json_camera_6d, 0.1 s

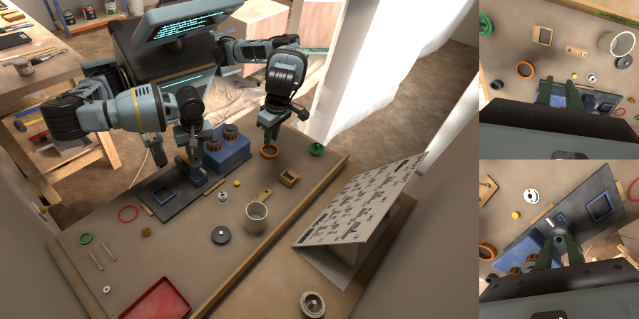R -146 -15 900, -5 68 73, -92 25 -29, 26. L 100 -65 876, -4 68 73, -69 51 -52, 25. Base. Camera 835, 5 -67 -74
{"right": {"position": [-0.146, -0.015, 0.900], "rotation": [0.382, 0.692, -0.613, -0.923, 0.251, -0.292], "gripper": 0.026}, "left": {"position": [0.100, -0.065, 0.876], "rotation": [0.727, 0.522, -0.445, -0.685, 0.515, -0.515], "gripper": 0.025}, "base": [0.000, 0.000, 0.000]}

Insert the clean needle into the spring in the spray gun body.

{"right": {"position": [-0.148, -0.018, 0.893], "rotation": [0.366, 0.696, -0.618, -0.929, 0.239, -0.281], "gripper": 0.026}, "left": {"position": [0.100, -0.062, 0.877], "rotation": [0.727, 0.522, -0.445, -0.685, 0.515, -0.515], "gripper": 0.025}, "base": [0.000, 0.000, 0.000]}
